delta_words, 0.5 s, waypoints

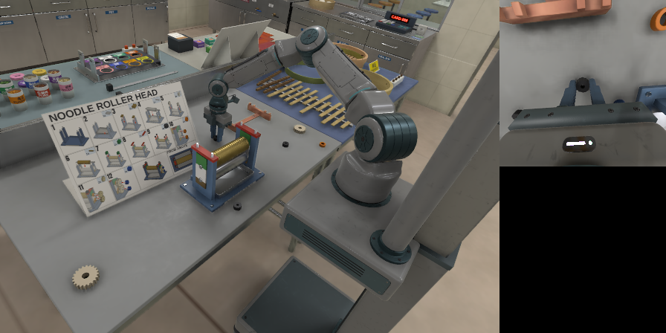R -51 699 1029, 0 100 0, 76 0 -65, 25. Base. Camera 717, 8 63 77, 99 -12 0

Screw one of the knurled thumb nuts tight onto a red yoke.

R right 4 up 91 near 6 ccw 28 close 25 B500500500
